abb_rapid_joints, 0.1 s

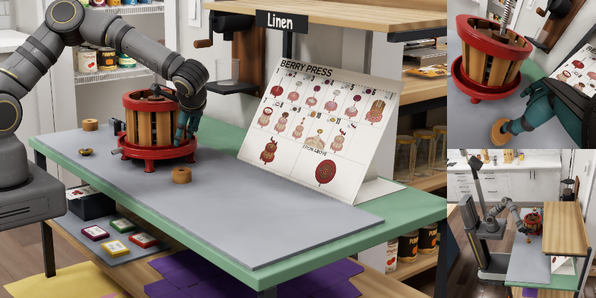R joints -10 44 -59 96 78 86 -94, 472 -122 112, -16 28 -95, 86 51 0, 39, tips 13 4 105, 13 74 105, 5 37 62. Torso joints 494. Base. Camera -350 -1388 558, 57 77 -30, 80 -60 0
MoveAbsJ [-10.4,43.5,-59.4,95.7,77.7,85.7,-94.4], vmax, fine, tool0;
g_MoveTo 39.3;
Set_thumb [12.9,3.7,104.7];
Set_index [12.6,74.1,105.5];
Set_middle [5.0,37.0,62.2];
Set_torso [493.9];
Set_base [0.0,0.0,0.0];

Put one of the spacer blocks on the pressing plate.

MoveAbsJ [-7.4,47.2,-57.0,98.4,80.1,83.7,-100.8], vmax, fine, tool0;
g_MoveTo 39.7;
Set_thumb [12.9,3.8,104.7];
Set_index [12.6,74.3,105.5];
Set_middle [5.0,36.9,61.5];
Set_base [0.0,-0.2,0.0];
